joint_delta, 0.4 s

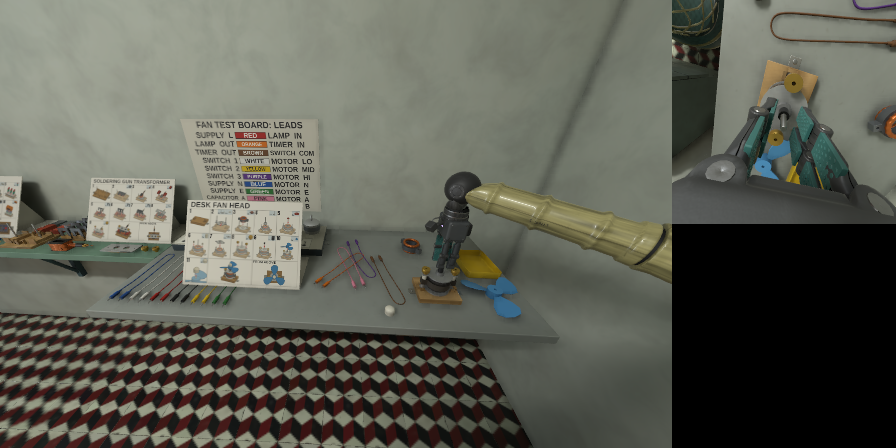R joints 107 59 84 104 101 96 -41, 719 -332 138, 0 0 -100, 100 -6 0, 28. Torso joints 479. Base. Camera 143 -1 557, 89 1 -46, 1 -100 0

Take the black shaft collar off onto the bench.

R499501499500499498499500 B500500500
